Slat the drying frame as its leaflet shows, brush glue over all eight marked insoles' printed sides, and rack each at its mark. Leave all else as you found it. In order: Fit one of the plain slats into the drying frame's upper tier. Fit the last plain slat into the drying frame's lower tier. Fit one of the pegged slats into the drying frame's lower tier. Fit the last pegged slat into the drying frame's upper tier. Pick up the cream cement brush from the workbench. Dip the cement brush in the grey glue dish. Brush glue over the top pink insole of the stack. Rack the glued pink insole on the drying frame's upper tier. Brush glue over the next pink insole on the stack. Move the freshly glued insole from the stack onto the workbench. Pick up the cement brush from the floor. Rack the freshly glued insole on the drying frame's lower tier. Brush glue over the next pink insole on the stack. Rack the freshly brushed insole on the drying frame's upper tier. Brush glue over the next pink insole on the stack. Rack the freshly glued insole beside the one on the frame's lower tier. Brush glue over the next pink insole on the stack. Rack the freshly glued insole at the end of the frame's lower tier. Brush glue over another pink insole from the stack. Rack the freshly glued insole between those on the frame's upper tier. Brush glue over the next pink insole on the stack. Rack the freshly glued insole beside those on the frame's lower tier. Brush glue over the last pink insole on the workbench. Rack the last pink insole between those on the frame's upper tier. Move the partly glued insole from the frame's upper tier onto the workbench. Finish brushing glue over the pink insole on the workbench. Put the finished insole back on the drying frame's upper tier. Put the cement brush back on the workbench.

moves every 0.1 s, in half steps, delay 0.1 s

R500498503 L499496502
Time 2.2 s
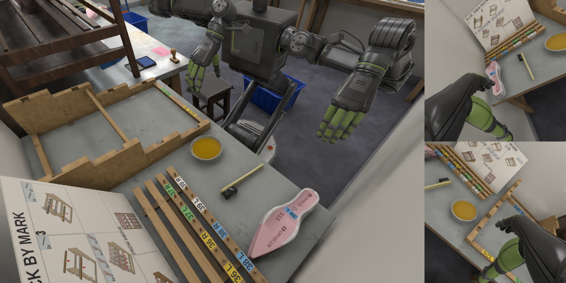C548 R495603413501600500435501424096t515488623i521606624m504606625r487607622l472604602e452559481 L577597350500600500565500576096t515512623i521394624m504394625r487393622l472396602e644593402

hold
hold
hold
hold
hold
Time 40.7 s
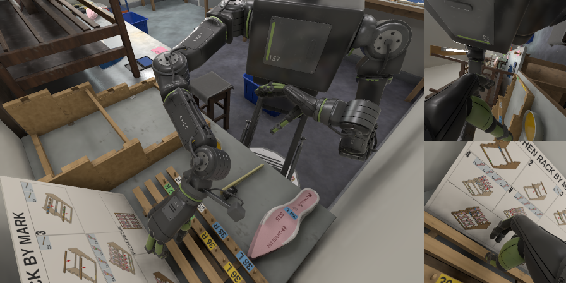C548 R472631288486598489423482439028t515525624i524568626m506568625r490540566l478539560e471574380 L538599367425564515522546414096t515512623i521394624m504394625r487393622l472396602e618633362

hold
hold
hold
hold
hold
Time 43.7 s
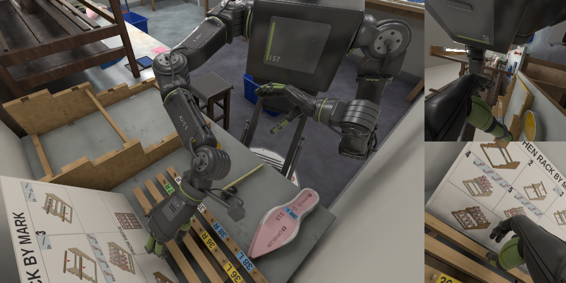C548 R472631288486598489423482439028t515525624i524568626m506568625r490540566l478539560e471574380 L538599367425564515522546414096t515512623i521394624m504394625r487393622l472396602e618633362

hold
hold
hold
hold
hold
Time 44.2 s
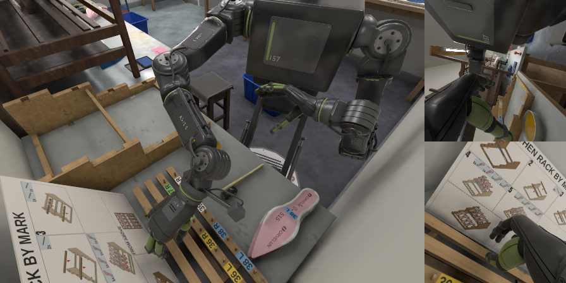C548 R472631288486598489423482439028t515525624i524568626m506568625r490540566l478539560e471574380 L538599367425564515522546414096t515512623i521394624m504394625r487393622l472396602e618633362

hold
R499514504
R498532506
R496540507
R495538506
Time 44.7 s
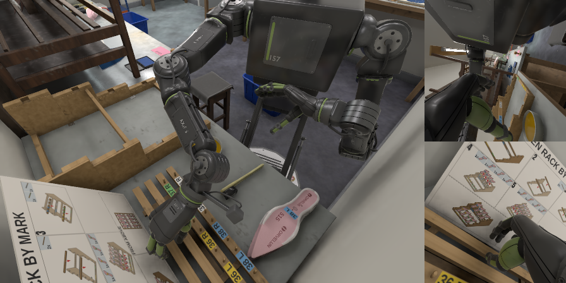C548 R472637289486598489423482439028t515525624i524568626m506568625r490540566l478539560e472577381 L538599367425564515522546414096t515512623i521394624m504394625r487393622l472396602e618633362

R495530503
R496522502
R499510502
hold
hold
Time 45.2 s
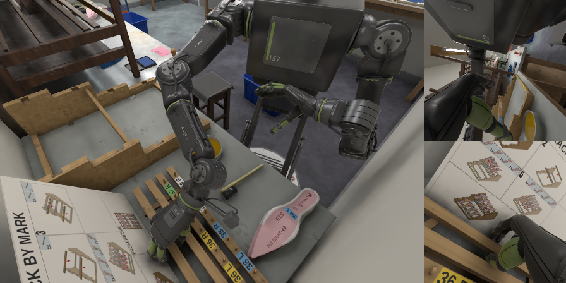C548 R471642289486598489423482438028t515525624i524568626m506568625r490540566l478539560e473580381 L538599367425564515522546414096t515512623i521394624m504394625r487393622l472396602e618633362

hold
hold
hold
R500500503
hold
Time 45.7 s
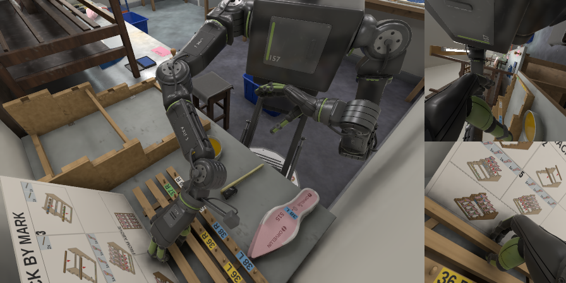C548 R471642289486598489423482438028t515526624i524568626m506568625r490540566l478539560e473580381 L538599367425564515522546414096t515512623i521394624m504394625r487393622l472396602e618633362

hold
Rt501503500i497497500m498496500
Rt501512501
hold
R499498502
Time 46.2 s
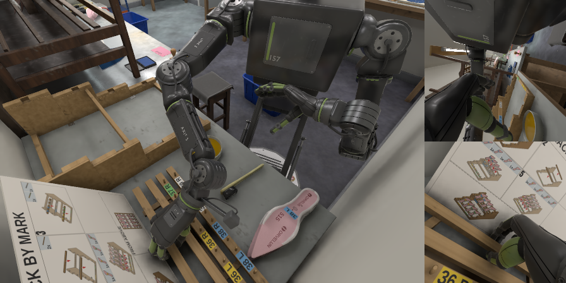C548 R471642289487598489423482438020t515532626i521566626m504566626r490540566l478539560e473580381 L538599367425564515522546414096t515512623i521394624m504394625r487393622l472396602e618633362

Rt501507499i500497499
Ri501495499m500497499
Ri501494498m500496498
Ri500493497m500494497
Ri500492497m500494497
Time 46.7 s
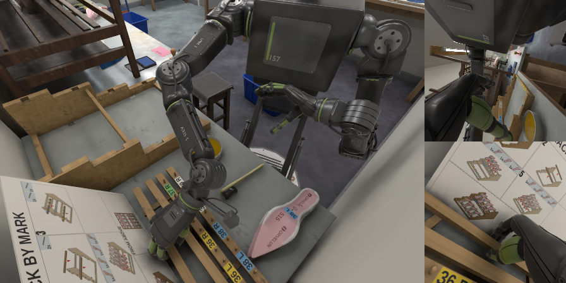C548 R471642289486598489423482438018t516532626i522565625m504565625r490540566l478539560e473580381 L538599367425564515522546414096t515512623i521394624m504394625r487393622l472396602e618633362

Ri499492498m500494498
hold
hold
R500472503
R502442504e487468499
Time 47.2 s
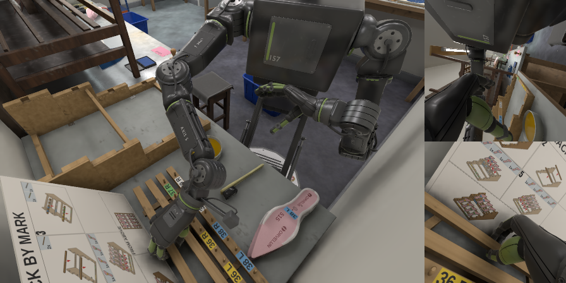C548 R471640289487598489423483438018t516530627i521563625m504563624r490540566l478539560e472579381 L538599367425564515522546414096t515512623i521394624m504394625r487393622l472396602e618633362

R503410505e480452504
R505396512e478448507
R505388515e479446508
R507388519e482446508
R502392525e480448514
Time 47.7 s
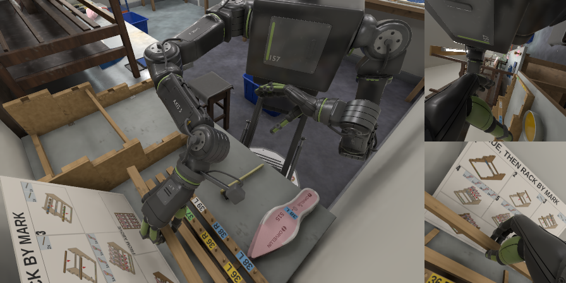C548 R472613292486598488423482439018t516530627i521563625m504562624r490540566l478539560e466565383 L538599367425564515522546414096t515512623i521394624m504394625r487393622l472396602e618633362

R490402533499500502500e473454524
R462434552495500506500e452472549
R438470571492498509500e436488574
R423488579491498511500
R422496580492500509500
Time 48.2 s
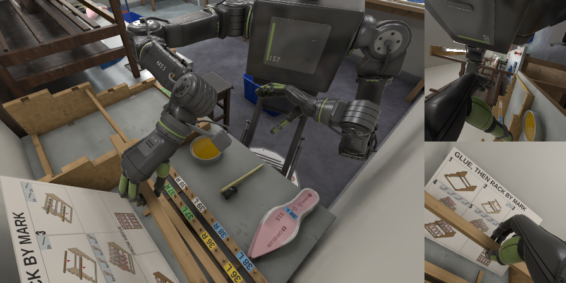C548 R459599306481597483425474439018t516530627i521563625m504562624r490540566l478539560e452559399 L538599367425564515522546414096t515512623i521394624m504394625r487393622l472396602e618634362

R423496579491500511500
R426498576491498511500e454504598
R424498577491498511500e462502602
R423496579491500511500e469506603
R424498577492500509500e478508601
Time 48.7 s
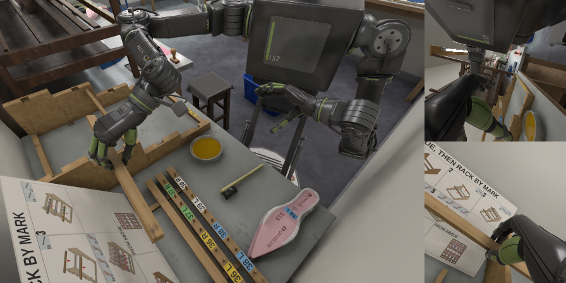C548 R438598327472592474429461441018t516530627i521563625m504562624r490540566l478539560e440560426 L538599367425564515522546414096t515512623i521394624m504394625r487393622l472396602e618633362

R421496575492500509500e486504602
R418496569492500509500
R416498562495500506500
R409498553496500505500
R404496546
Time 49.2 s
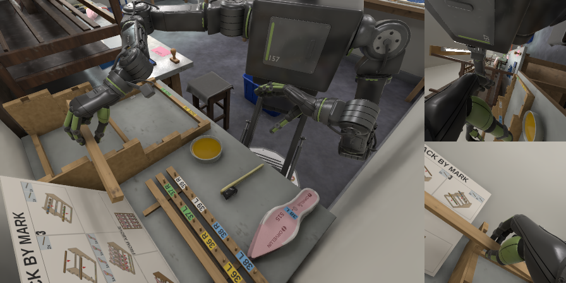C548 R414598345466589468432454444018t516530627i521563625m504562624r490540566l478539560e439562450 L538599367425564515522546414096t515512623i521394624m504394625r487393622l472396602e618634362

R399496542499500502500
R401496538
R402496536499500502500e502494523
R401496538e501492514
R405496539
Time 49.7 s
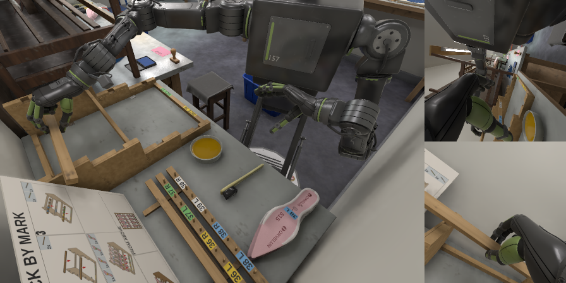C548 R385599355466588468432453443018t516530627i521563625m504562624r490540566l478539560e440561458 L538599367425564515522546414096t515512623i521394624m504394625r487393622l472396602e618633362

R413502536
R434508530
R456510523
R480506514
hold
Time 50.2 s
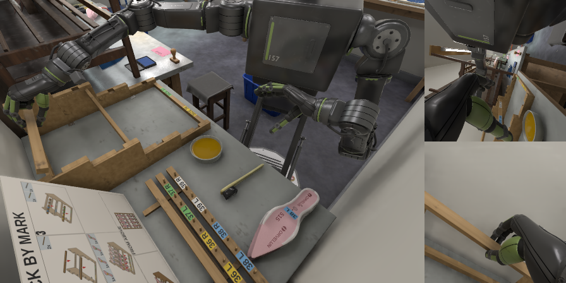C548 R369601362466588468432454443018t516530627i521563625m504562624r490540566l478539560e439562457 L538599367425564515522546414096t515512623i521394624m504394625r487393622l472396602e618633362

hold
R503496500499500502500
hold
hold
hold
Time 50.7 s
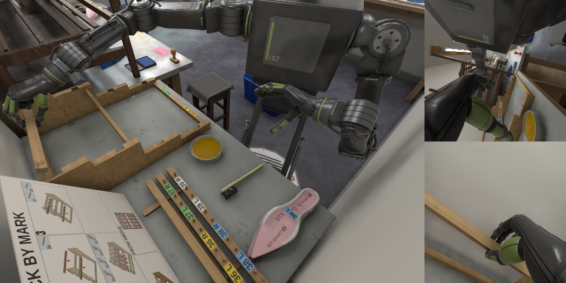C548 R369602362466588468432453444018t516530627i521563625m504562624r490540566l478539560e439562457 L538599367425564515522546414096t515512623i521394624m504394625r487393622l472396602e618633362

hold
R506494500
R507494498
hold
hold
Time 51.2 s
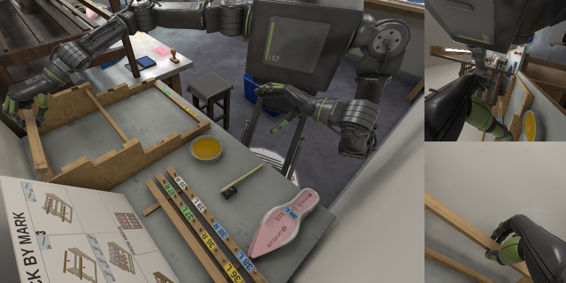C548 R369601362466588468432453444018t516530627i521563625m504562624r490540566l478539560e439562457 L538599367425564515522546414096t515512623i521394624m504394625r487393622l472396602e618633362

hold
hold
hold
hold
hold
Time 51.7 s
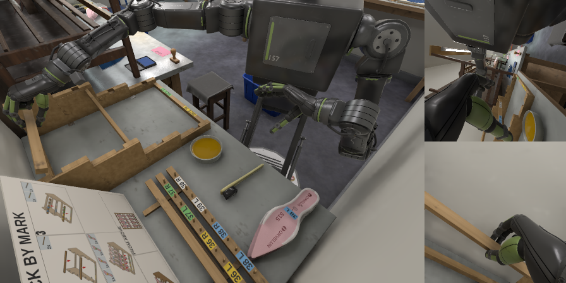C548 R369601362466588468432453444018t516530627i521563625m504562624r490540566l478539560e439562457 L538599367425564515522546414096t515512623i521394624m504394625r487393622l472396602e618633362

hold
hold
hold
hold
hold
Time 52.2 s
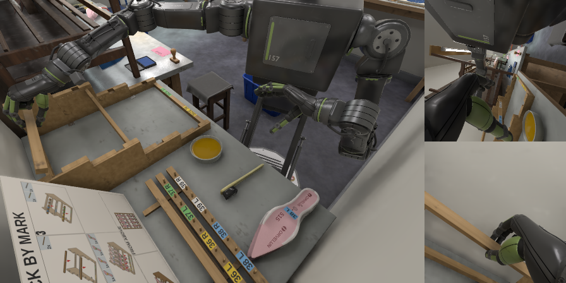C548 R369601362466588468432453444018t516530627i521563625m504562624r490540566l478539560e439562457 L538599367425564515522546414096t515512623i521394624m504394625r487393622l472396602e618633362

hold
hold
hold
hold
hold
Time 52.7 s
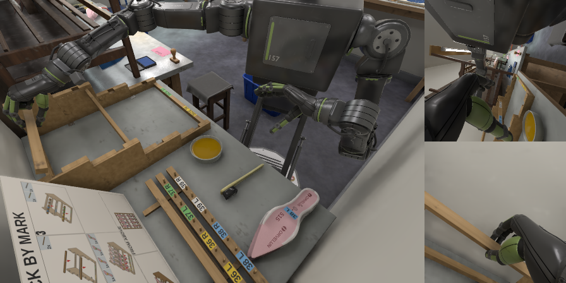C548 R369601362466588468432453444018t516530627i521563625m504562624r490540566l478539560e439562457 L538599367425564515522546414096t515512623i521394624m504394625r487393622l472396602e618633362

R502498501508498494500
R502498501515494486500
R501498498514492483500
R501500498513492485500
R503506500511494491500
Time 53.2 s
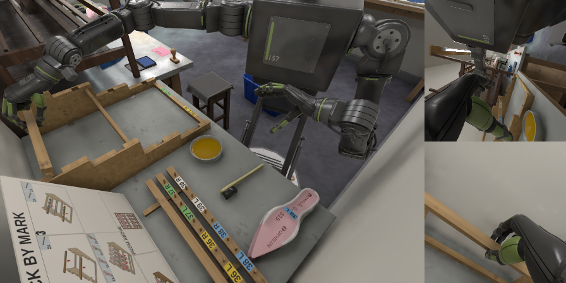C548 R369603362478594476431467436018t516530627i521563625m504562624r490540566l478539560e439560453 L538599367425564515522546414096t515512623i521394624m504394625r487393622l472396602e618633362

R503510500
R503508503
R503506503
R498502506
R495498509
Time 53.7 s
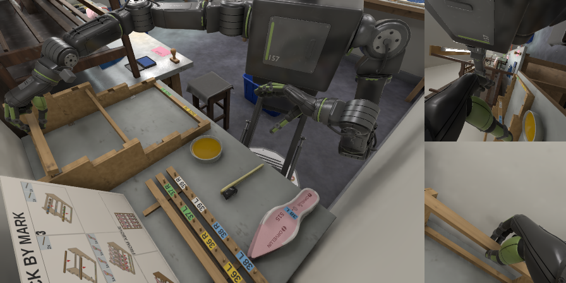C548 R369605362479595478431470434018t516530627i521563625m504562624r490540566l478539560e439560452 L538599367425564515522546414096t515512623i521394624m504394625r487393622l472396602e618633362

R498496509
R499500507
R500502506503502503500
R505504504
R507502504505500497500
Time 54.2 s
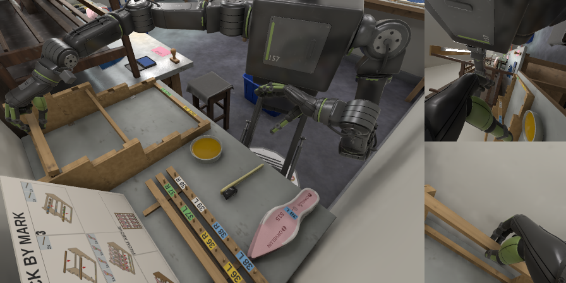C548 R369606363478595479431470434018t517529627i521563625m504562624r490540566l478539560e439561452 L538599367425564515522546414096t515512623i521394624m504394625r487393622l472396602e618633362

R509498505509500492500
R506494500513500485500
R500498497518500479500e498486448
R498502496520500477500
R498504496518500479500
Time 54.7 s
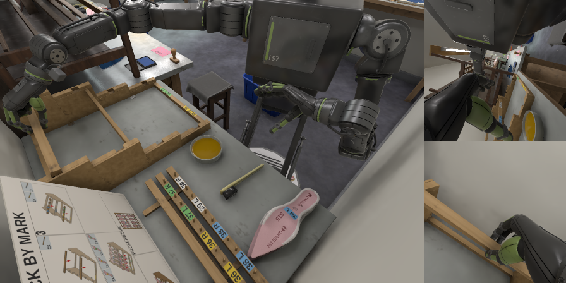C548 R369607363493599492428489432018t517530627i521563625m504562624r490540566l478539560e438558442 L538599367425564515522546414096t515512623i521394624m504394625r487393622l472396602e618633362

R498508496513500485500
R498508496508500491500
hold
hold
hold
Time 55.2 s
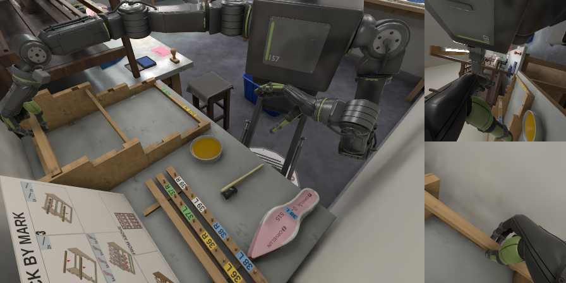C548 R368609363502600499427501431018t517530627i521563625m504562624r490540566l478539560e439558433 L538599367425564515522546414096t515512623i521394624m504394625r487393622l472396602e618633362

hold
hold
hold
hold
hold
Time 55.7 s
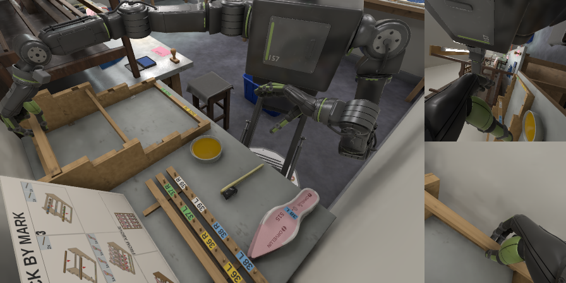C548 R368609363501600499427500431018t517530627i521563625m504562624r490540566l478539560e439558433 L538599367425564515522546414096t515512623i521394624m504394625r487393622l472396602e618633362

hold
hold
hold
hold
hold
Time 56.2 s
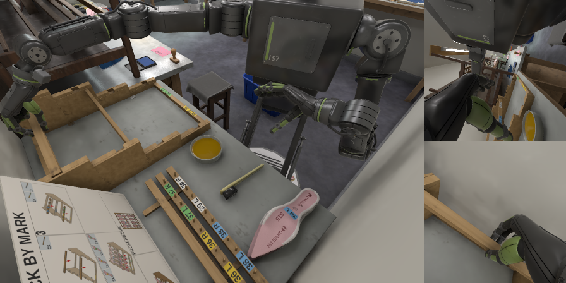C548 R368609363501600499427500431018t517530627i521563625m504562624r490540566l478539560e439558433 L538599367425564515522546414096t515512623i521394624m504394625r487393622l472396602e618633362

hold
hold
hold
hold
hold
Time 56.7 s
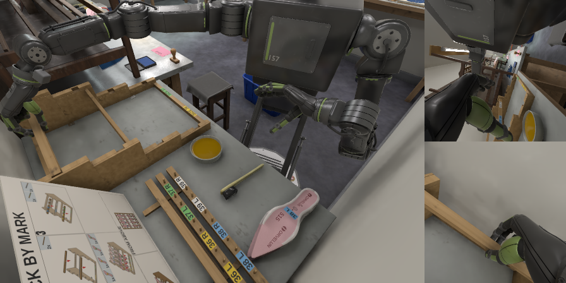C548 R368609363501600499427500431018t517530627i521563625m504562624r490540566l478539560e439558433 L538599367425564515522546414096t515512623i521394624m504394625r487393622l472396602e618633362

hold
hold
hold
hold
hold
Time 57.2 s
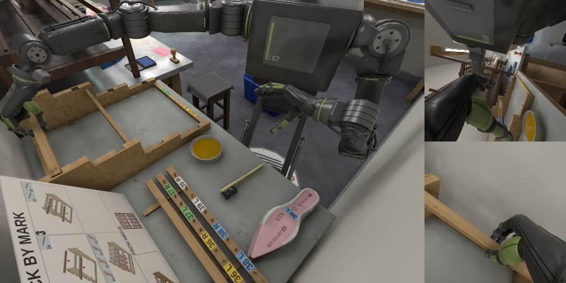C548 R368609363501600499427500431018t517530627i521563625m504562624r490540566l478539560e439558433 L538599367425564515522546414096t515512623i521394624m504394625r487393622l472396602e618633362

hold
hold
hold
hold
hold
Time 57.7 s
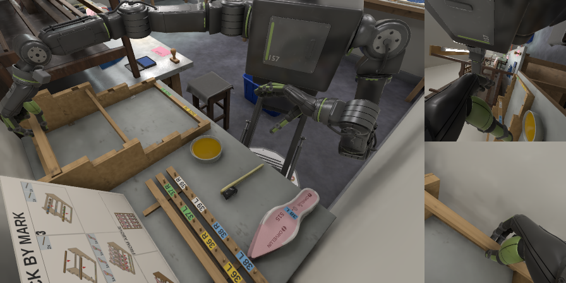C548 R368609363501600499427500431018t517530627i521563625m504562624r490540566l478539560e439558433 L538599367425564515522546414096t515512623i521394624m504394625r487393622l472396602e618633362

hold
hold
hold
hold
hold
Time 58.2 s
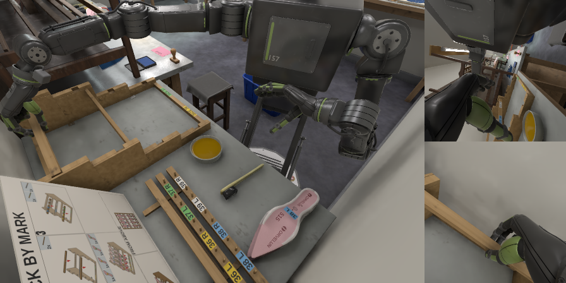C548 R368609363501600499427500431018t517530627i521563625m504562624r490540566l478539560e439558433 L538599367425564515522546414096t515512623i521394624m504394625r487393622l472396602e618633362

hold
hold
hold
hold
hold
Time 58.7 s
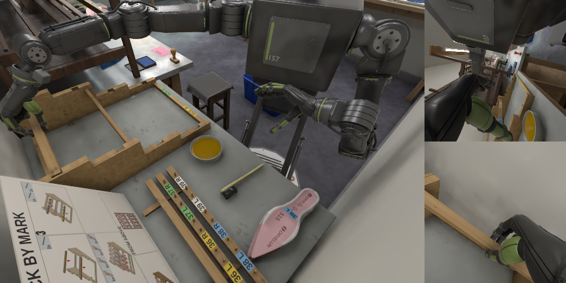C548 R368609363501600499427500431018t517530627i521563625m504562624r490540566l478539560e439558433 L538599367425564515522546414096t515512623i521394624m504394625r487393622l472396602e618633362

Rt498490500i500507500m500508500
Rt499487499i499506500m500506499
Ri499506499m501506498
Rt499488498i500507500m500509500
Rt499499498i501506500m500506501
